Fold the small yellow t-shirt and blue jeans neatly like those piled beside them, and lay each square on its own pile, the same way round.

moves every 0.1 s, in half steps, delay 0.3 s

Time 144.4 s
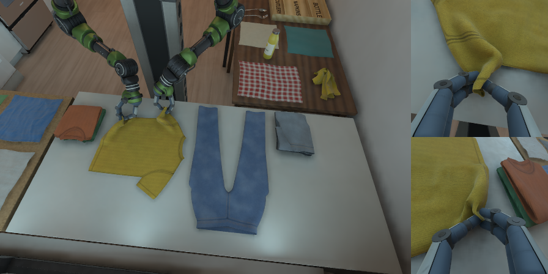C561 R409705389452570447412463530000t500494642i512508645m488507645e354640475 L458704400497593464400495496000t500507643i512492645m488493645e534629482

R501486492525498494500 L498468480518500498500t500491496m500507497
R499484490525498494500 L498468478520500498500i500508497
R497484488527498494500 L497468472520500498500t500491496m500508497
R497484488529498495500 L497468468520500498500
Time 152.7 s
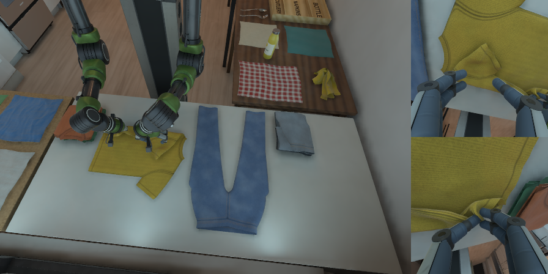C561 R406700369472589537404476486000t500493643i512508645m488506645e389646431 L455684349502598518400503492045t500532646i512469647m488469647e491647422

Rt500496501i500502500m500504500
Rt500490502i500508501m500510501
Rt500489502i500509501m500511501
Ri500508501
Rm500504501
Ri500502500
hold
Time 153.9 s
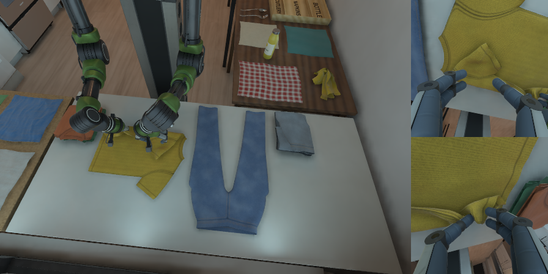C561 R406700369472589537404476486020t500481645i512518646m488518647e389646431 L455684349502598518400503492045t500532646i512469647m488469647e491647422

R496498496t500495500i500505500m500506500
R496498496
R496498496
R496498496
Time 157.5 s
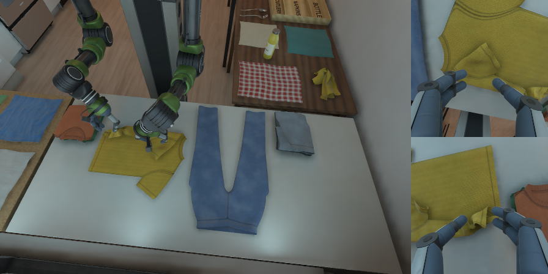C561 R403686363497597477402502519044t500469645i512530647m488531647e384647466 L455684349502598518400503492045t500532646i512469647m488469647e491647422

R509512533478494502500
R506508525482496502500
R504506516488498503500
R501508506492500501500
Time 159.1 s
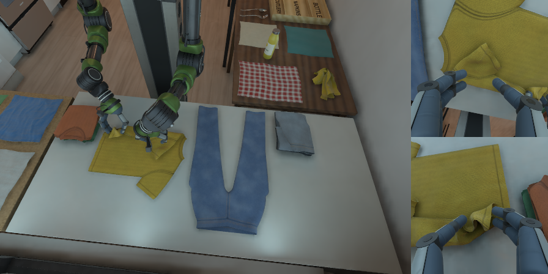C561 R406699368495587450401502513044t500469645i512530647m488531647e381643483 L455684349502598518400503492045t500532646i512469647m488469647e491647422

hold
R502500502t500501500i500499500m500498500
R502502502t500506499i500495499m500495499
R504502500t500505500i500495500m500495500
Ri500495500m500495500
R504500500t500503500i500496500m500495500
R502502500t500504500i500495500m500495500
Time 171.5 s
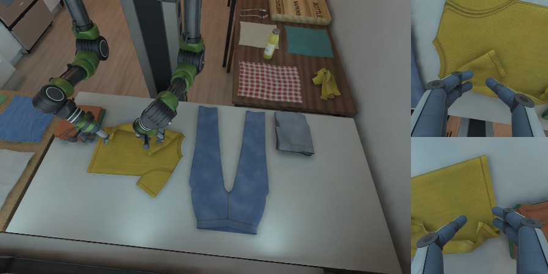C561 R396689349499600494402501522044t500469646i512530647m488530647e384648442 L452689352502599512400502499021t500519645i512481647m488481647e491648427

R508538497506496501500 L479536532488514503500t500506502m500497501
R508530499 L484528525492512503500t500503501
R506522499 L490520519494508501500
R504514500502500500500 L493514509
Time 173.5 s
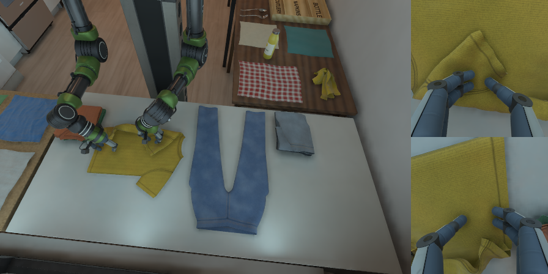C561 R399705348500600500402500519044t500469646i512530646m488530646e384648437 L448704360500600501400500506017t500518646i512483646m488483646e495649440

L521500492500484500500i500500501
L519500494500484500500t500501499m500499501
L516500496500486500500
L512500497500490500500
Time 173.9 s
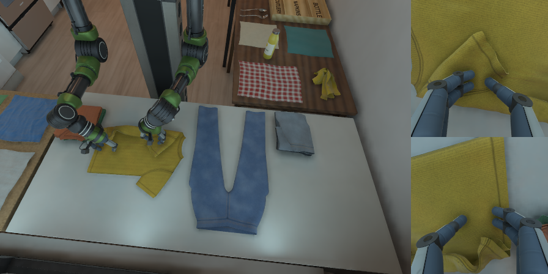C561 R399705348500600500402500519044t500469646i512530646m488530646e384648437 L452704358500600500400500496017t500518646i512483646m488483646e495649441

L508500499500492500500i500499500
L504500498
Lt500499500i500498500
hold
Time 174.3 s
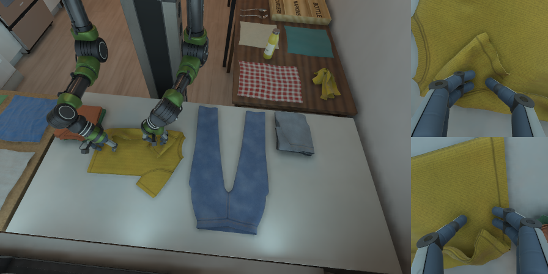C561 R399705348500600500402500519044t500469646i512530646m488530646e384648437 L454704357500600501401500489018t500519645i512484647m488483647e495649442

Lt500499501
hold
Ri500500501
R500496502500498498500t500509500i500492500m500492500
R500488504500496498500t500503500i500498500m500498500
R497480508500494498500t500510498i500493499m500493499
R497474510500492500500t500515495i500488497m500488497
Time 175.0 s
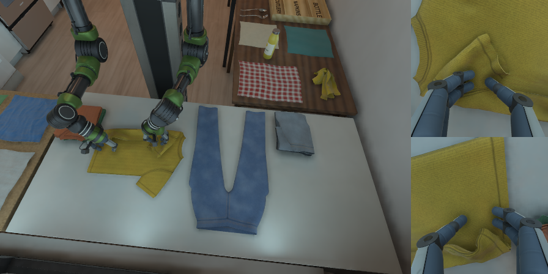C561 R399705348500600500402500519044t500469646i512530647m488530646e384648437 L454704357500600500401500487018t500518646i512483647m488483647e495649442

R497472510t500517494i500487496m500487496
R497472510500492500500t500514495i500489497m500489497 Lm500498500
R497470508500492500500t500494503i500504502m500504502
R497470510500492500500t500496503i500501502m500501502
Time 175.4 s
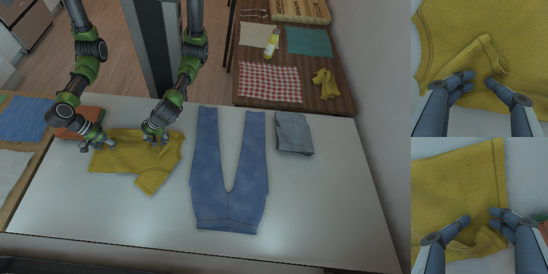C561 R398702349501600500401500516027t500478644i512523646m488522646e384648438 L454704357500600500401500487018t500518646i512483647m488483647e495649442

R497476512500494500500t500493505i500503503m500503503 Lm500499500
R499486516500494500500t500500502i500498501m500498501
R500494524500494500500t500499502i500500501m500500501 Li500499500
R501500534500492500500t500505498i500496499m500496499
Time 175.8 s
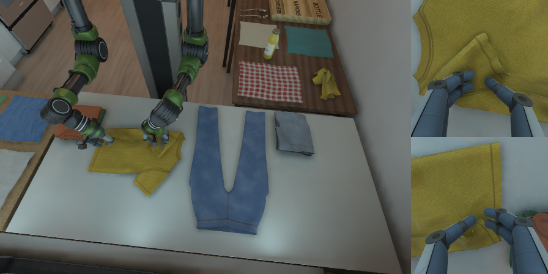C561 R398698350500600500401500512013t500486642i512516645m488516644e384648438 L454704357500600500401500487018t500518646i512483647m488483647e495649442

R500502546500490500500t500501500i500498500m500498500 Lt500500499
R499502552500486500500t500505498i500496499m500497499
R499502556500486500500t500509497i500493498m500494498
R499502554500486500500t500501500i500499500m500499500
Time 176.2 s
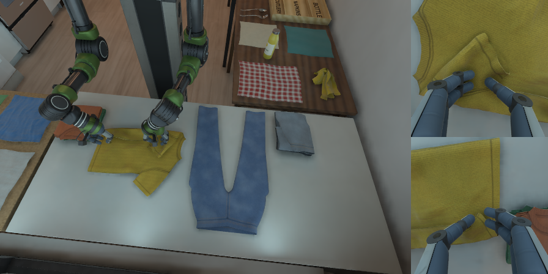C561 R398696353500600500400500508015t500484645i512516646m488516646e384648441 L454704357500600500401500487018t500518646i512483646m488483646e495649442

R499502548500490500500t500504499i500496499m500496499
R501502536500492500500t500494503i500504502m500503502 Lt500499500i500501500m500501500
R502502524 Lt500496499i500504499m500504499
R501508512 Lt500493498i500506498m500506498
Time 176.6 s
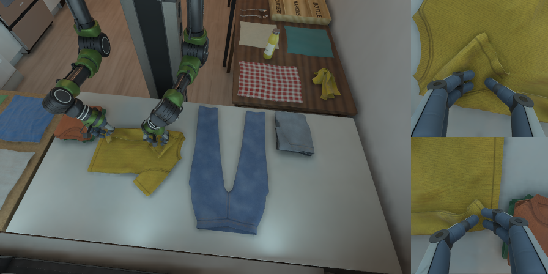C561 R397696362500600500400500500003t500491643i512511645m488511645e385649448 L454704357500600500401500487018t500518645i512483646m488483646e495649442

R502514504
R502522500 Lt500497499i500503499m500503499
R502526498 Lt500500501i500501500m500501500
R502528496 Lt500502501i500499501m500499501
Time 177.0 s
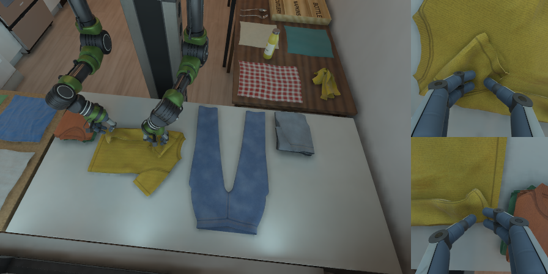C561 R398697367500600500400500496011t500486645i512514647m488514647e385649452 L454704357500600500401500487012t500515644i512486646m488485646e495649442

R502526496 Lt500502501
R502522498 Lt500502501
R502514500 Li500499501m500499501
R500506502500504500500
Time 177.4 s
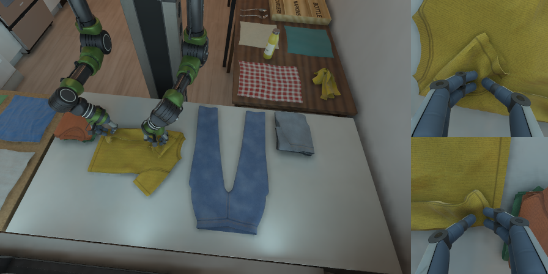C561 R398701367500600500400500496012t500485646i512515647m488514647e385649452 L454704357500600500401500487007t500513644i512488645m488488645e495649442

R498502504500508500500
R496502504500516500500t500499500
R495502506500522500500
R493502507500528500500m500501500
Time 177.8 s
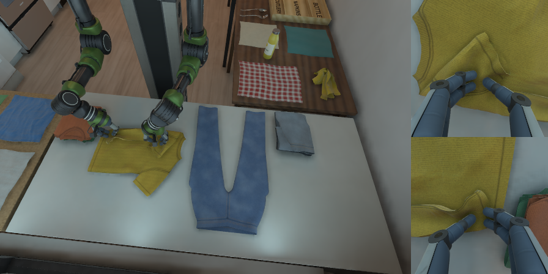C561 R398704366500600500400500497012t500485646i512515647m488514647e385649452 L454704357500600500401500487010t500514645i512487646m488487646e495649442

R491502509500532500500
R489502511500538500500i500501500
R489500511500540500500
R489502513500542500500
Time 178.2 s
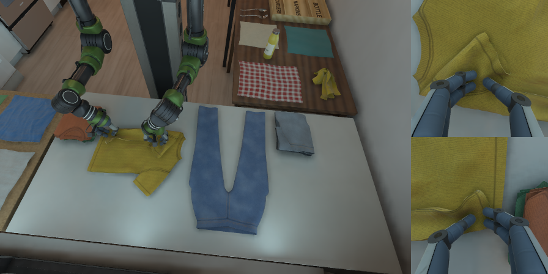C561 R398704366500600500400500508013t500484646i512514647m488514647e385649454 L454704357500600500401500487010t500514645i512487646m488487646e495649442

R489500511500542500500
R489502511500542500500
R489502511500540502500m500502500
R489502511500538502500t500501499
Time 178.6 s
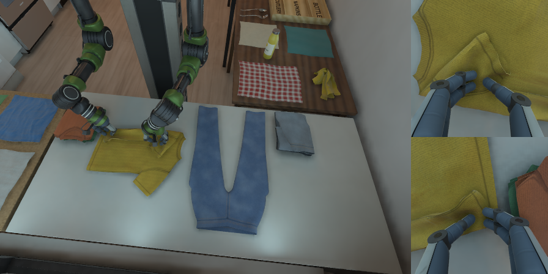C561 R396704368501600500404501529013t500484646i512514646m488514646e386648459 L454704357500600500401500487010t500514645i512487646m488487646e495649442

R491502511500534500500i500502501 Lt500501500
R491500509500530500500m500501501
R493500507500524500500t500501500i500503501
R495500506500518500500t500502500i500499500m500499500
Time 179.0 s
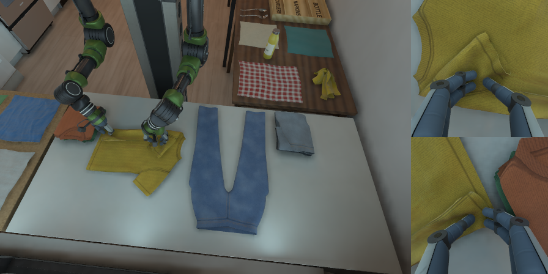C561 R394704369500600500414500551013t500484646i512514646m488515646e386648464 L454704357500600500401500487010t500514645i512487646m488487646e495649442

R498502504500512500500t500505498i500496499m500496498
Rt500508497i500494498m500494498
Rt500505498i500496499m500496499
Rt500502500i500499500m500499500
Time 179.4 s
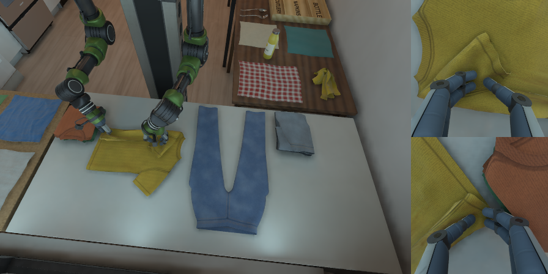C561 R393704370501600500422500563013t500484645i512513646m488515647e386647467 L454704357500600500401500487011t500515645i512487646m488487646e495649442

Rt500499501i500501501
Rt500498501
Rt500498501i500502501m500501501
Rt500498501
R500498502t500498501m500501501
R500492502t500496501i500504501m500503500 L502494502t500502500i500498500m500498500
R502486502t500493501i500508501m500506500 L502486502t500504501i500495501m500495501
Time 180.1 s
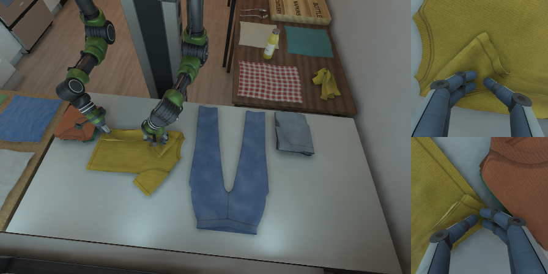C561 R393704370501600500424500565005t500489644i512509645m488512646e386647468 L454704357500600500401500487011t500515645i512487646m488487646e495649442

R502480502t500491501i500510501m500508501 L500480502t500506501i500493501m500493501
R504478502i500508501m500507501 L500476500i500494500m500494500
R504478502 L500476502t500503500
R504478500t500497500i500504500m500504500 L500478500t500503500i500497500m500497500
R502480496t500489500i500512500m500511500 L500482498t500511500i500489500m500489500
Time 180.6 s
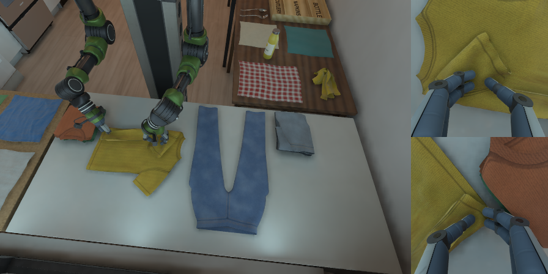C561 R393703370501600500424500565016t500482645i512515646m488516646e386647468 L455703357500600500401500487018t500519645i512483647m488483647e495649442

R503484492498496502500t500488500i500512500m500512500 L501484492498500500500t500512500i500488500m500488500
R503484484498494502500t500491500 L499484486t500509500
R506480474498490502500 L500480478496502500500
R507472465496488500500 L499474470496502500500
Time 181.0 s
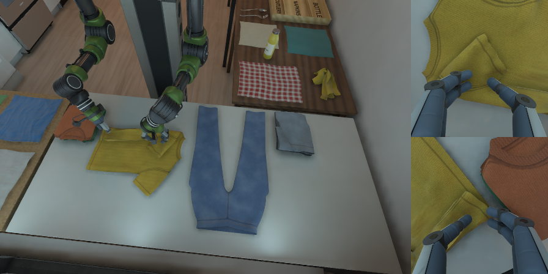C561 R393699370500600500424500565029t500476646i512522647m488523647e386647468 L454699357500600500401500487029t500524646i512477647m488478647e495649442

R508468459496486502500 L500468462494502499500
R509464451494484501500 L500462454494502499500
R509460447494482501500 L501460450494502501500
R512456441494480501500 L499456446494502501500
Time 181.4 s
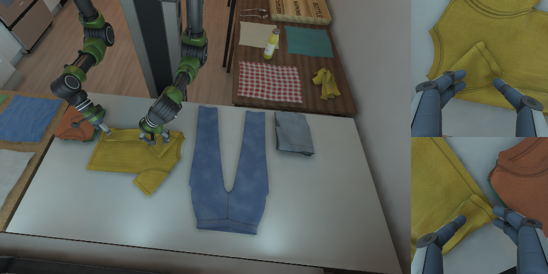C561 R394696366500600499421500561047t500467646i512532647m488532647e386648464 L454696353500600499401500488048t500533646i512468647m488468647e495649439

R512454439494478501500 L499454444494502501500
R512452437494478501500 L499454444492502499500
R512452437492478501500 L499452442492502499500
R512452439492478501500 L499454444492504499500
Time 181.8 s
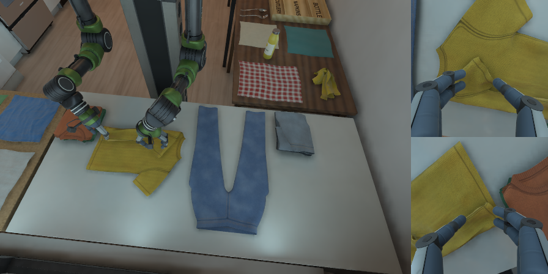C561 R395690357499600495415502553048t500467646i512532647m488532647e385649454 L454690345500600495401499489048t500533646i512468647m488468647e493648432

R510454441494480503500 L499454446494504501500
R509458445494480501500 L501458450494502501500
R509462451494482501500 L500462454494502501500
R508466457494484501500 L500466460
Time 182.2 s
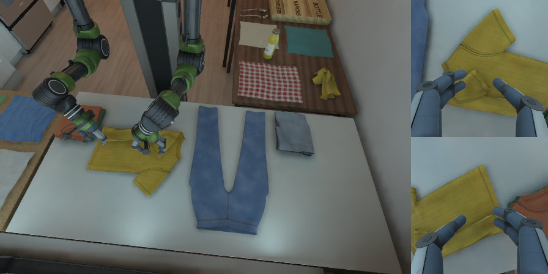C561 R397682346499600491409503542048t500467646i512532647m488532647e385648442 L454682335500600491400499490048t500533646i512468647m488468647e491647423

R507472465496488502500 L499472468496502500500
R506478474498490502500 L500478478
R503484484498494500500 L501486486496500500500
R503490492 L501492492498500500500
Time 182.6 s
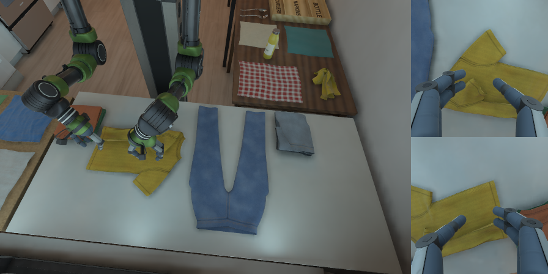C561 R399675337499599488405503531048t500467646i512532647m488532647e384647432 L454675326499599488400498492048t500533646i512468647m488468647e489645415

hold
hold
L500498502
hold
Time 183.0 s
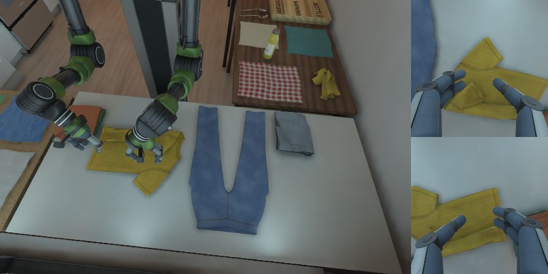C561 R400673333499599486404503527048t500467646i512532647m488532647e384646427 L454673323499599486400498492048t500533646i512468647m488468647e489644412

hold
R500500502 L500502500500496500500t500497500i500502500m500502500
L498506498500492500500t500492498i500505499m500505499
L496516496502486500500t500497499i500502500m500502500
L493522491504480500500t500501500
L491530489504472502500
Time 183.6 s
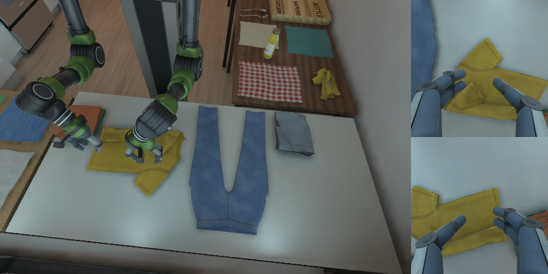C561 R400672333499599486404503527048t500467646i512532647m488532647e384646427 L454673322499599487400498491046t500532646i512468647m488468647e489644412

L489536485504466502500
L488544483506462503500
L488548481506458501500
L486550479508456501500
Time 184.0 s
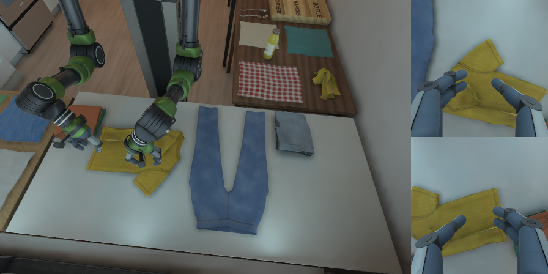C561 R400673333499599486404503527048t500467646i512532647m488532647e384646427 L453677320500599489402498479043t500531645i512470646m488470646e488644412

L486550477506454503500
L486550477506454503500
L486550479506454503500
L488546481506458501500
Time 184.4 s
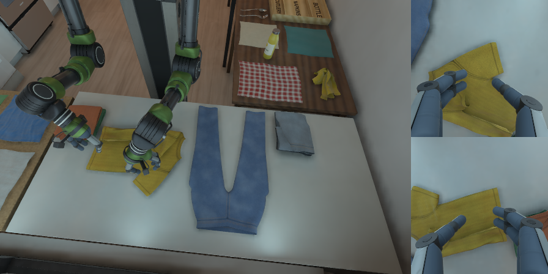C561 R400673333499599486404503527048t500467646i512532647m488532647e384646427 L451685317502600494410499456044t500531645i512470646m488470646e487644411

L488544481506460501500
L490538483504466500500
L491532487504470502500
L495522491502478502500
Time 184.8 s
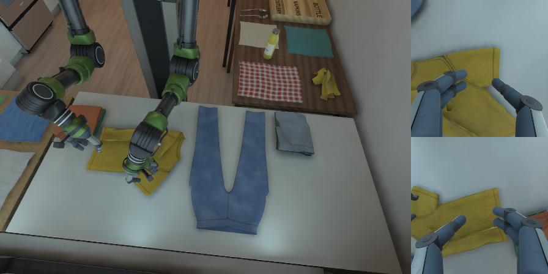C561 R400673333499599486404503527048t500467646i512532647m488532647e384646427 L448694313502600498425500434044t500531645i512470646m488470646e486643409

L497514494502484502500
L498512498
L498510500
L500514502
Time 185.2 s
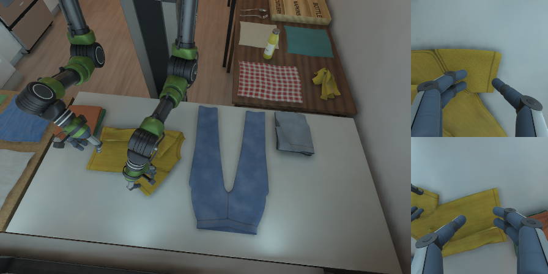C561 R400673333499599486404503527048t500467646i512532647m488532647e384646427 L447699311501600501437501422044t500531645i512470646m488470646e484642406

L500516502
L502518502
L502520502
L502518502
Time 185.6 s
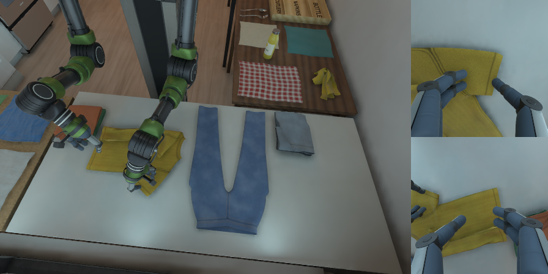C561 R400673333499599486404503527048t500467646i512532647m488532647e384646427 L447702310501600502439502421044t500531645i512470646m488470646e484642406

L500512502t500498500i500503500m500503500
L502506504t500495499
L503506506t500489497i500508498m500508498
L505504509t500483495i500513497m500513497
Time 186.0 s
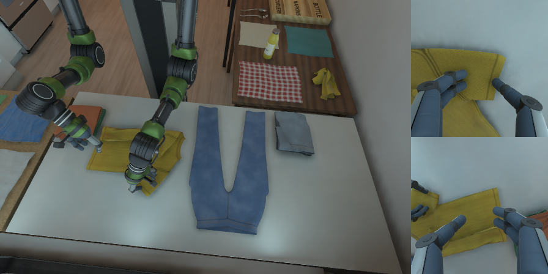C561 R400673333499599486404503527048t500467646i512532647m488532647e384646427 L447705310501600501439501421043t500531645i512470646m488470646e484642406

L505504509t500485496i500512497m500512497
L505502509t500489497i500510498m500510498
L505500509t500493499i500508499m500508499
L505498509t500495499i500507499m500507499
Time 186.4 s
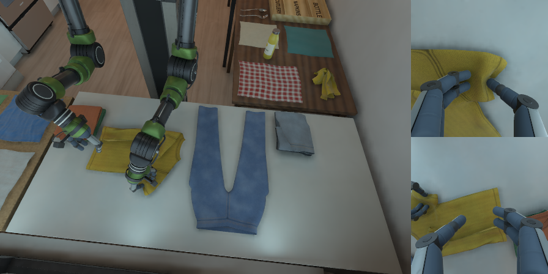C561 R400673333499599486404503527048t500467646i512532647m488532647e384646427 L447705311501600501439501421022t500518642i512479645m488479645e484642406

R500498502 L505498509t500495500i500506500m500506500
L505498507t500495499i500505499m500505499
L505500507t500497500i500504500m500504500
Lt500500501i500502500m500502500
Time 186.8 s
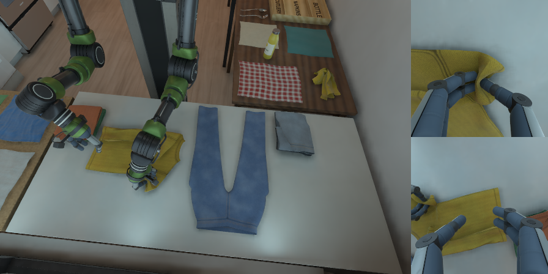C561 R400673333499599486404503527048t500467646i512532647m488532647e384646427 L448706312501600501439501421003t500509640i512488643m488489643e484642407

Lt500502502i500499501m500499501
Lt500503503i500498502m500498502
Lt500504503i500497502m500497502
hold
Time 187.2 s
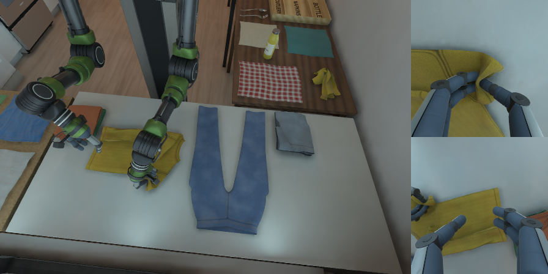C561 R400672333499599486404503527048t500467646i512532647m488532647e384646427 L448706313501600501439501421001t500508641i512490644m488490644e485643408

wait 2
Lt500499500i500502500m500502500
Lt500494497i500506498m500506498
Lt500489495i500509497m500509497
Li500508497m500508497
hold
Lm500507497
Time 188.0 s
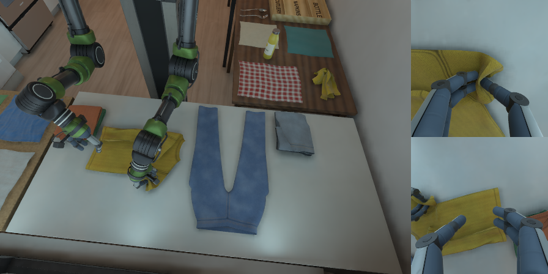C561 R400673333499599486404503527048t500467646i512532647m488532647e384646427 L448705313501600501439501421001t500509643i512490645m488490645e485643408

L500496504498500500500
L501490506496500500500
L501482508494500501500
L501476508492500503500
L501470510492500503500
L503468514490500503500
